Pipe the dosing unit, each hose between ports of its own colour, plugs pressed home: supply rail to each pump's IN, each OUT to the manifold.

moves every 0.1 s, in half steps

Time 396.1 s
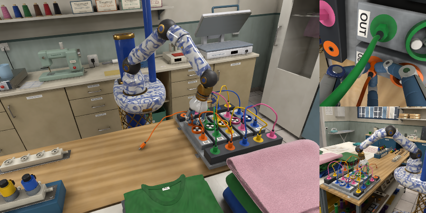C529 R533636451476596517494516401009t500487644i511506642m489506643e508531495

Rt500525484i473485477m530482475
Rt500524485i474486479m528483477
Rt500520488i478488484m524486482
Rt500507496i492495495m509495495
Rt500499500i501500500m501500500
Rt500499500i501501500m499500500
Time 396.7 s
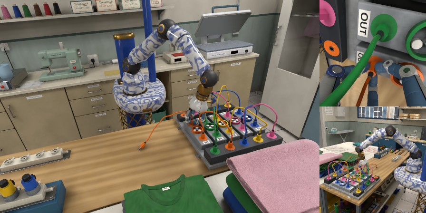C529 R533636451476596517494516401012t500485644i511506643m488507644e508531495

Rt500499500i501501500m499500500
R498500501t500498500i501501500m499500500
Rt500495500i505503501m495503500
Rt500493501i508505502m492504501
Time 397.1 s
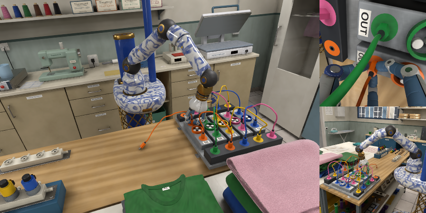C529 R533636451476595517494516401017t500482644i514508643m486508644e508531495

Rt500493502i509505503m493504502
Ri505503502m495503502
R500498500t500497501
R502492499i501501501
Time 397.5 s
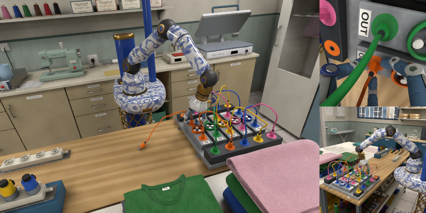C529 R533636451476595517494516402033t500476646i522512646m479512646e508531495

R505484496
R508472493499500498500t500499500
R512460490497500497500
R517454480494500490500
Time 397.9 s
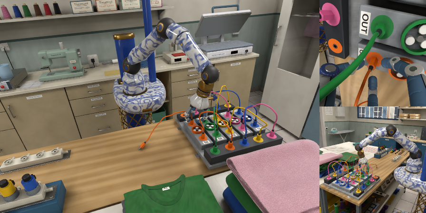C529 R534630450477596516494515401035t500474646i522513646m478512646e506529496

R520452472487500482500
R524454466481500475500
R524458466481500472500
R518470471485500476500
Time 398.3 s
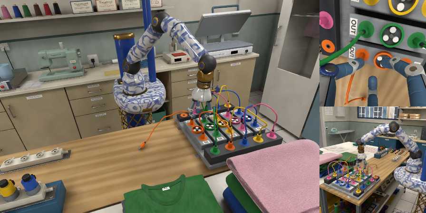C529 R540621443493600505495505400035t500474646i522513646m478512646e501523498

R511480480488500484500
hold
hold
R500500500
hold
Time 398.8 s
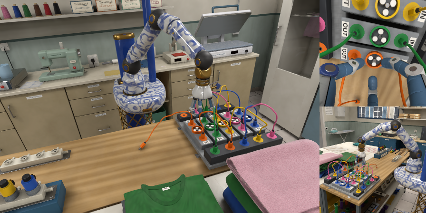C529 R541618440500600500496500400035t500474646i522513646m478512646e498520499

R500498500500498500500
R500490500498492501500
R500476500497482503500
R498458501497466505500
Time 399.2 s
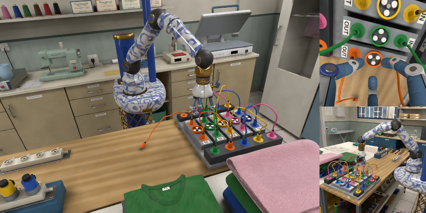C529 R541616440499600499502499400035t500474646i522513646m478512646e497519500

R493446501498452510500t500502500i498499500m501500500
R476452500499444511500t500505498i493496497m506497498
R455468500499440511500t500502500i499499500m501499500
R436488500499440511500t500506498i493496497m507496497
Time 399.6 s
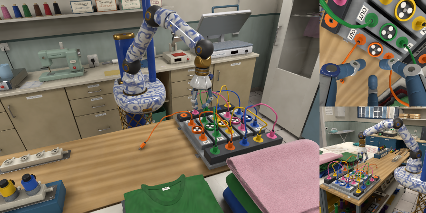C529 R536607440493600496539499408028t500477645i519511645m481511645e493515502

R426500500501438513500t500499501i502501501m498501501
R423508500502438514500t500498501
R425510499503440516500i504502502m496502502
R425510499503440516500
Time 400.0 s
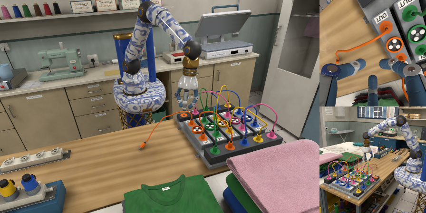C529 R521608440487599492575505434030t500477646i520511646m480512646e485511503

R423510500504440517500
R423510500507440518500e477486510
R423510500507440518500
R423512500507440518500
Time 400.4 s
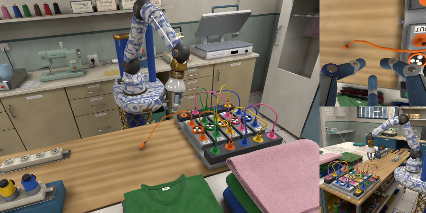C529 R504610440479597488595517472031t500476646i521512647m480512646e479507505

R425512499509440519500
R428514499511440519500
R431518499511442519500
R436524500511444519500
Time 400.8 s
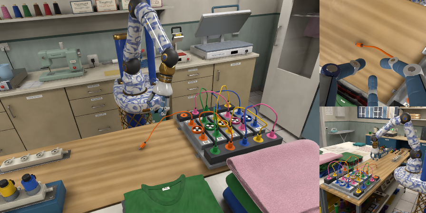C529 R489613439473595484594530516031t500476646i521512647m480512646e474506506

R443528502510448518500
R459526501507462515500
R472516501506474510500
R486508499
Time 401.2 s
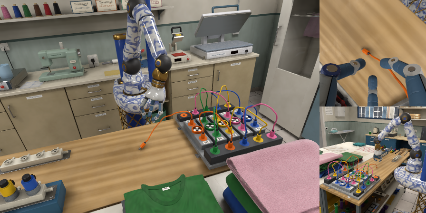C529 R480618439468593481582537544031t500476646i521512647m480512646e473506505

hold
hold
R501498502
R500500500498498501500
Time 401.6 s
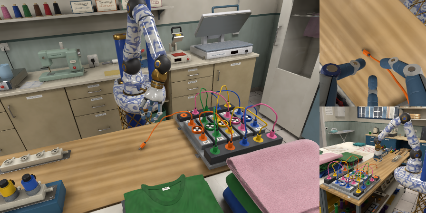C529 R479619439468593482581537545031t500476646i521512647m480512646e473506505

R498510494498496504500
R494524487498492507500
R487546476496484514500
R482562468496478520500
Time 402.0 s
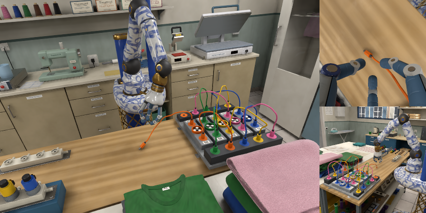C529 R477624436464591478576542550031t500476646i521512647m480512646e476508501

R480570462496476522500
R479572460495474525500
R481570466496478522500e572558464
R485562473497484515500e563554472
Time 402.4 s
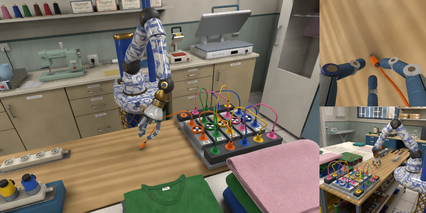C529 R473638428454583469558555560031t500476646i521512647m480512646e490519492

R487550482497490508500e545544479
R489538491
R492528497
R496518498500500500500
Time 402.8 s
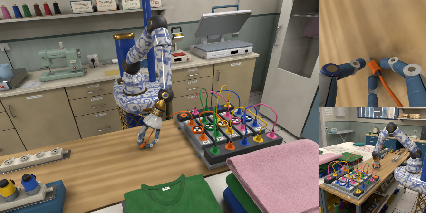C529 R471647426452581466554558562031t500476646i521512647m480512646e496526488

R499508498
hold
hold
R498500501496500498500
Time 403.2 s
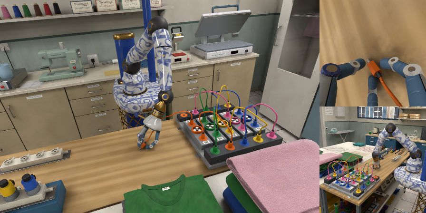C529 R471648425452581466554558562031t500476646i521512647m480511646e497527487

R500500503492500497500t500503500i498499500m502499500
R498502504488502495500t500504499i495497498m504498499
R500502506486502493500t500515493i481489490m519490490
R501502504490500495500t500525486i469482478m531483478
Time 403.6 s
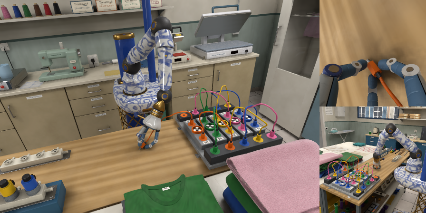C529 R471649426455580460556560557017t500483644i514508644m485508644e501528491

R501502504495500497500t500499501i500501501m500500501
R501502502t500501500i493498498m507498498
R501502502t500508497i486494493m514494493
Rt500508496i486493492m514494492
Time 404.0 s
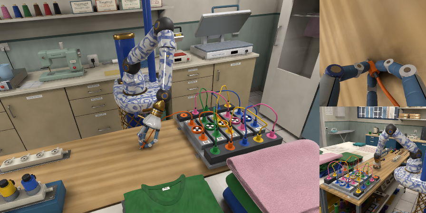C529 R471649426456580458557561555012t500486643i513506644m487506644e504529493

Rt500505498i490496495m510497495
Rt500506497i488494493m513495493
Rt500517490i475487481m525488482
Rt500526482i466482468m534483469
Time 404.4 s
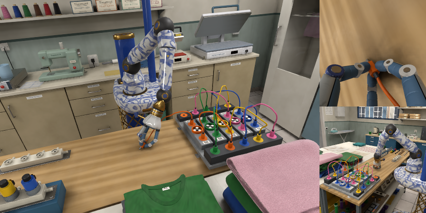C529 R471649427456579458557561555011t500487643i513506644m488505643e504529493

Rm534483468
Ri466482468
R500502500m534483469
Rt500524484
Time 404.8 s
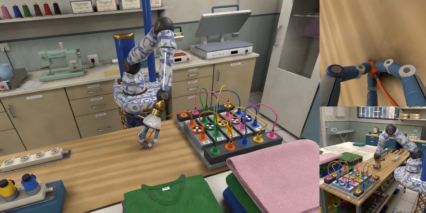C529 R471649427456579458557561555009t500488642i512506643m488506643e504529493

R500500500i466481468
R500496500
R500486500
R500474500
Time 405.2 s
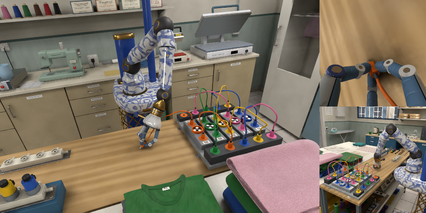C529 R471648427456580458557561555009t500488642i512506643m488505643e503527493

R498460501
R498454501
R500460500
R500474500
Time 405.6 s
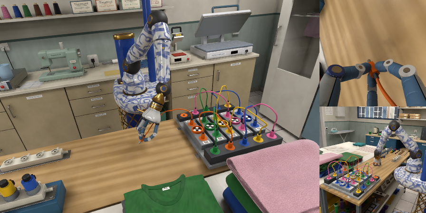C529 R471639427456580458557561555009t500488642i512506643m488505643e496521496

hold
R499496498
hold
hold
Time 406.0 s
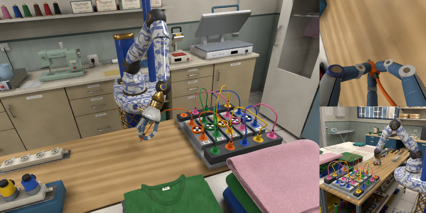C529 R471638427456580459557561555009t500488642i512506643m488505643e495519496

R503494503502506493500t500523485m535484469
R507488505505512485500
R511478509512520474500
R513470512517526464500
